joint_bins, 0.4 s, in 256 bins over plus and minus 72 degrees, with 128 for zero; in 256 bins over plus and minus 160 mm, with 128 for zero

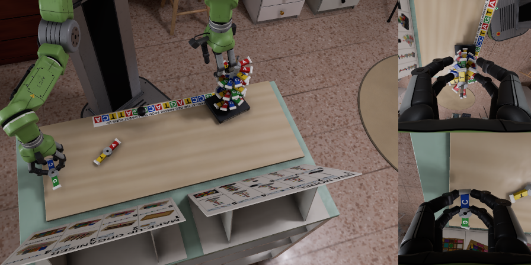R joints 54 -1 15 87 140 121 17, 317 -509 71, 4 -2 -100, 37 93 -1, 18, tips 18 -16 146, 18 18 146, -18 17 146, -18 -17 147. L joints -24 -4 73 46 119 146 125, 507 18 272, 5 2 -100, -94 33 -4, 42, tips 18 29 146, 18 -29 146, -18 -29 147, -18 28 147. Torso joints 839. Base. Camera 907 -552 1063, -30 40 -87, 73 69 6

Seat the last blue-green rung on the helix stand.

112 128 143 130 110 158 72 7 128 128 128 128 128 128 128 128 128 128 128 128 112 123 118 132 144 109 119 85 128 128 128 128 128 128 128 128 128 128 128 128 126 128 128 128
